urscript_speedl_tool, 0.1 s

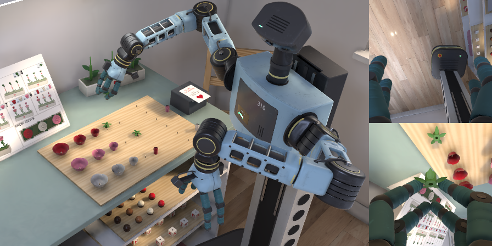R -228 1045 1530, -48 86 -17, 32 -1 -95, 19, tips 19 -17 131, 19 18 132, -19 6 131, -19 -7 131. L 113 902 847, 0 100 0, -49 0 87, 112, tips 19 66 131, 19 -66 131, -19 -66 131, -19 66 131. Base. Camera 2012, 5 61 79, 100 -8 0

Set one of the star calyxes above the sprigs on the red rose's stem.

speedl(in_tool([-0.071, -0.197, -0.029, 0.33, 0.02, 0.58]), a=5) # right
rq_move(218) # right
set_thumb([0.000, 0.000, 0.000]) # right
set_index([0.000, 0.000, 0.000]) # right
set_middle([0.000, 0.000, 0.000]) # right
set_ring([0.000, 0.000, 0.000]) # right
speedl(in_tool([0.000, 0.000, 0.000, 0.00, 0.00, 0.00]), a=5) # left
rq_move(0) # left
set_thumb([0.000, 0.000, 0.000]) # left
set_index([0.000, 0.000, 0.000]) # left
set_middle([0.000, 0.000, 0.000]) # left
set_ring([0.000, 0.000, 0.000]) # left
set_base([0.000, 0.000, 0.00])
